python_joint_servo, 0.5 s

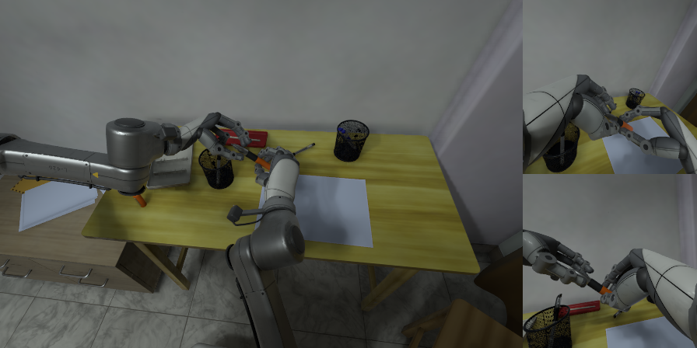R joints 1 6 -25 120 -29 -38 72, 608 -109 157, 71 50 -51, 71 -43 56, 9, tips 16 33 135, 25 59 135, 5 59 134, -12 69 132. L joints 65 48 -84 116 6 -37 133, 610 -60 193, 2 -75 -66, -99 9 -13, 26, tips 15 -29 134, 26 -71 135, 7 -72 135, -11 -44 71. Torso joints 652. Base. Camera 199 -199 627, 61 14 -78, 16 -99 -6
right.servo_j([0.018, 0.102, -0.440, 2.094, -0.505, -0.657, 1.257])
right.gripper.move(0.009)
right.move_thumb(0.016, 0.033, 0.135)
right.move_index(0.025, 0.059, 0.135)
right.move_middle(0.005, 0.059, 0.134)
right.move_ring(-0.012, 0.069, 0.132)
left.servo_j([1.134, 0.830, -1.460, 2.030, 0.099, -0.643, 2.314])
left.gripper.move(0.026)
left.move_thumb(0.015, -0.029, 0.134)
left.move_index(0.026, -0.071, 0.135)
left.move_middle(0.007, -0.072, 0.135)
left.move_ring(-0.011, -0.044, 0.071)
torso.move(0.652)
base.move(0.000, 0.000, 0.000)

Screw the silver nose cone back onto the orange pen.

right.servo_j([0.021, 0.103, -0.441, 2.098, -0.503, -0.664, 1.256])
right.gripper.move(0.000)
right.move_thumb(0.024, 0.074, 0.116)
right.move_index(0.020, 0.034, 0.122)
right.move_middle(0.006, 0.046, 0.127)
right.move_ring(-0.011, 0.069, 0.132)
left.servo_j([1.348, 0.729, -1.398, 2.093, 0.878, -1.185, 2.751])
left.move_middle(0.007, -0.073, 0.135)
torso.move(0.650)
